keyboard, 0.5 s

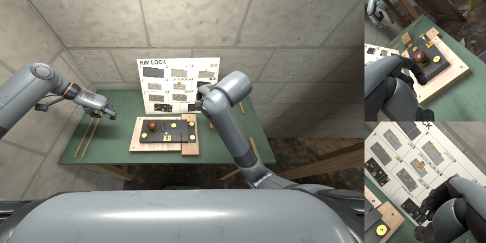R 89 408 350, -1 100 5, -23 -5 97, 19, tips 17 29 123, 25 65 125, 6 64 124, -13 40 66. L -337 444 312, -1 100 0, -100 -1 -1, 27, tips 17 -16 108, 27 -76 109, 6 -43 75, -13 -40 66. Base. Camera 1454, 0 84 55, 100 0 0

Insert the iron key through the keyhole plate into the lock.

R> d20 r7 w12 k2 q2
